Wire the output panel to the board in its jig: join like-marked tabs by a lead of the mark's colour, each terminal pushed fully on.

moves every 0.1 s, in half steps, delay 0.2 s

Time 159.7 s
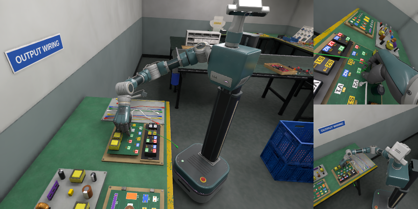C532 R472645405517598492484495401000t512536624i516555626m507545564r490542557l478541551e498605507

Rt502497501i499505500r500500502
R504498499t502498500m500501503r500500502
Rt501499500i500501500m500500502r500500502l500500502
Rr500500502
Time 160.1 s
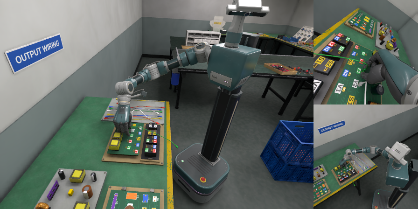C532 R472644405517598492484495401004t515533625i515561625m506544573r490541563l479539558e498605508

Ri500499500
Rt500501500r500499501
R503502500r500499501
hold
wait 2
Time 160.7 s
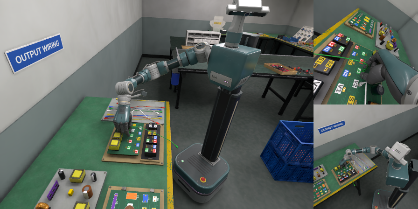C532 R472645405517598492484495401003t516533625i516560626m506543574r490540566l478539560e498605508

R503496500500500503500
R503490500502498506500
R502484503503498510500
R502486503
hold
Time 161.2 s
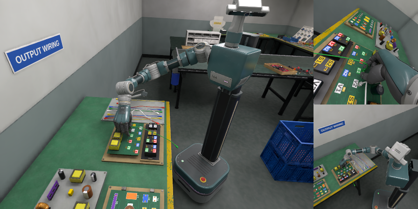C532 R472644405514599493485495401003t516533625i516560626m506543574r490540566l478539560e497604508

hold
hold
R503478500t500496500i500504500
R503456500
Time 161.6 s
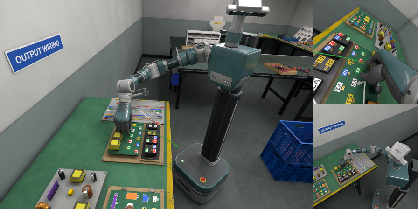C532 R472643405512599494486495401003t516533625i516560626m506543574r490540566l478539560e497604508

R503432498
R505416496
R506398495501500502500e483454488
R512394496e483448488
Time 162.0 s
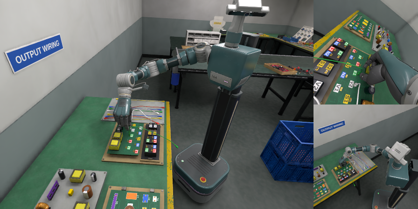C532 R472630405512599493486495401009t515530625i516564625m506543574r490540566l478539560e495599508

R541410501502498506500e489462499
R575434508504496512500
R599468514505494516500
R610494518506494518500
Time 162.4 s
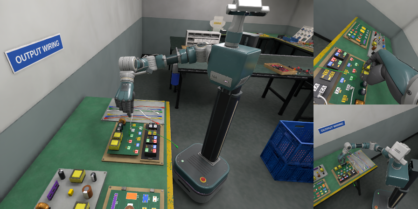C532 R480611405507600495487496401009t515530625i516564626m506543574r490540566l478539560e493591507

R614512520506492518500
R614514520506492518500
R613520519505494516500
R608530515504494515500
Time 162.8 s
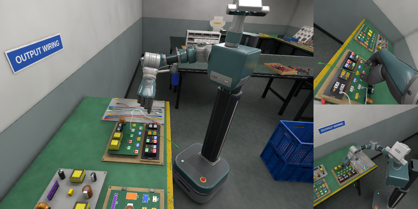C532 R503612410493600499492499400009t515530625i516564626m506543574r490540566l478539560e493591510

R597552511503496510500
R585572505502498506500
R570584502502498503500e516544488
R560592499e519548493
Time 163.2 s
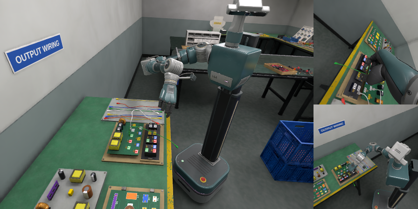C532 R523622412485599501495500400009t515530625i516564626m506543574r490540566l478539560e495598506

R557596499500500500500e525554496
R554590498
R534554499
R514518499
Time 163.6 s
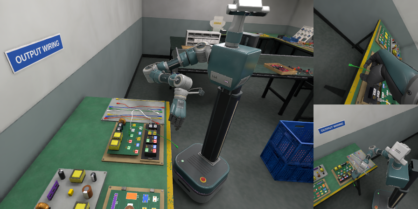C532 R534642412484599502495501400009t515530625i516564626m506543574r490540566l478539560e500609504

hold
R503500500
R502504496
R503528478495504504500
R501552459491508507500
